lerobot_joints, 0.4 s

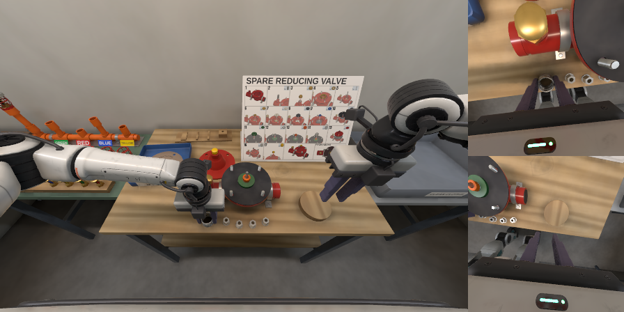R joints 107 66 -103 129 -84 87 -118, 347 -261 187, 0 0 -100, 0 -100 0, 33. L joints 78 30 -104 115 -108 76 -92, 346 91 22, 0 0 -100, 0 -100 0, 40. Torso joints 396. Base. Head 0 48. Camera 149 0 563, 67 0 -74, 0 -100 0
{"right_j1.pos": 106.8, "right_j2.pos": 66.1, "right_j3.pos": -103.4, "right_j4.pos": 129.2, "right_j5.pos": -83.5, "right_j6.pos": 87.3, "right_j7.pos": -117.8, "right_grip.pos": 26, "left_j1.pos": 78.0, "left_j2.pos": 30.3, "left_j3.pos": -104.5, "left_j4.pos": 115.4, "left_j5.pos": -108.4, "left_j6.pos": 76.3, "left_j7.pos": -91.6, "left_grip.pos": 31, "t1.pos": 395.8, "forward.pos": 0.0, "left.pos": 0.0, "turn_left.pos": 0.0, "pan.pos": 0.0, "tilt.pos": 48.0}

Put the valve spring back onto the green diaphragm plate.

{"right_j1.pos": 106.8, "right_j2.pos": 66.1, "right_j3.pos": -103.4, "right_j4.pos": 129.2, "right_j5.pos": -83.5, "right_j6.pos": 87.3, "right_j7.pos": -117.8, "right_grip.pos": 26, "left_j1.pos": 84.6, "left_j2.pos": 31.5, "left_j3.pos": -101.1, "left_j4.pos": 119.4, "left_j5.pos": -100.9, "left_j6.pos": 80.2, "left_j7.pos": -90.9, "left_grip.pos": 27, "t1.pos": 395.9, "forward.pos": 0.0, "left.pos": 0.0, "turn_left.pos": 0.0, "pan.pos": 0.0, "tilt.pos": 48.0}
